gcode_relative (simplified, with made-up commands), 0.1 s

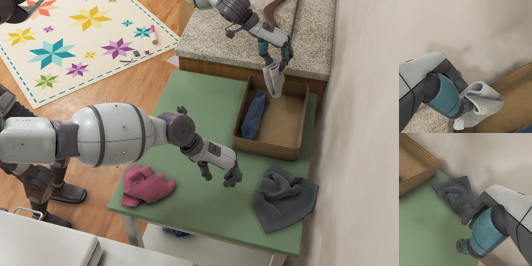R 901 -210 120, 0 0 -100, 100 9 0, 34, tips 21 31 153, 30 85 154, 6 85 154. L 1014 232 207, 25 -2 -97, -97 3 -25, 5, tips 23 -44 153, 29 -70 154, 6 -68 154. Camera 1004 -855 1079, -16 63 -76, 97 23 -1

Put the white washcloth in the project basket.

T1 G91 G1 X0.1 Y0.2 Z0.0 A0.0 B0.0 C0.0 S33.8
T2 G91 G1 X8.1 Y1.1 Z-2.7 A0.0 B0.0 C0.0 S0.0
